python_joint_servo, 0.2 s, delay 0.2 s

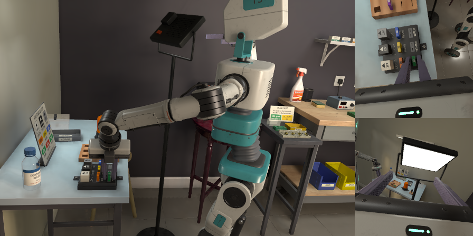R joints -2 64 73 114 -43 85 -19, 293 -346 505, 58 81 -7, 81 -58 8, 128. L joints 37 98 -58 90 -58 60 -75, 373 519 43, 22 -33 -92, -84 -54 0, 20. Torso joints 394. Base. Camera -163 1311 597, 34 -89 -32, -92 -39 10
right.servo_j([-0.030, 1.112, 1.277, 1.988, -0.749, 1.486, -0.338])
right.gripper.move(0.128)
left.servo_j([0.641, 1.717, -1.021, 1.577, -1.020, 1.053, -1.310])
left.gripper.move(0.020)
torso.move(0.394)
base.move(0.000, 0.000, 0.000)

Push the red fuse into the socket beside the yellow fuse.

left.servo_j([0.673, 1.735, -0.922, 1.623, -1.058, 1.151, -1.207])
